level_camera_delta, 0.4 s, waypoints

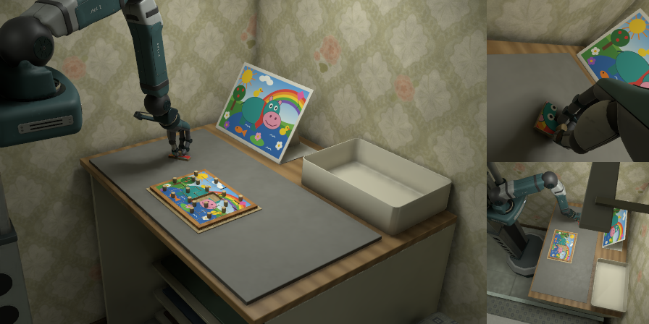R -190 814 1664, 0 100 0, 52 0 85, 7, tips 15 35 124, 21 59 125, 4 55 126. Camera 850, 1 45 89, 100 -2 0

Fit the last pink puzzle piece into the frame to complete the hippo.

R500497500500500500493t500505499i500498500m500497500
